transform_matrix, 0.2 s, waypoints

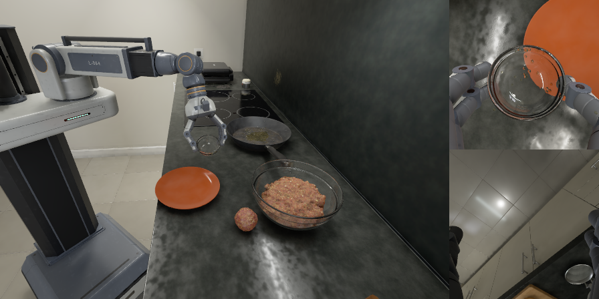R 569 -320 288, 0 0 -100, 0 100 0, 126, tips 0 -75 146, 12 74 147, -12 74 147. L 596 308 119, 40 -13 -91, -54 -84 -11, 65, tips 0 44 145, 12 -40 147, -12 -36 146. Camera 999 -162 473, -50 69 -52, 80 60 3
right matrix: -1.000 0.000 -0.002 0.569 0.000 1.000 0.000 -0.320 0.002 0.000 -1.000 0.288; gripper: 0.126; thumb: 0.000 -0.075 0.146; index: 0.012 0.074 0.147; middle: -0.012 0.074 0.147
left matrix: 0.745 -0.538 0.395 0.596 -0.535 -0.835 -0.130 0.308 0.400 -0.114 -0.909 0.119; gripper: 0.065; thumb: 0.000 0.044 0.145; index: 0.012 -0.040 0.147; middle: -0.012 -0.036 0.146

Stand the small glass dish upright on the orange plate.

right matrix: -1.000 0.000 -0.001 0.569 0.000 1.000 0.000 -0.319 0.001 0.000 -1.000 0.288
left matrix: 0.668 -0.558 0.493 0.597 -0.480 -0.829 -0.288 0.258 0.569 -0.044 -0.821 0.103; gripper: 0.050; thumb: 0.000 0.030 0.144; index: 0.012 -0.027 0.146; middle: -0.012 -0.026 0.146
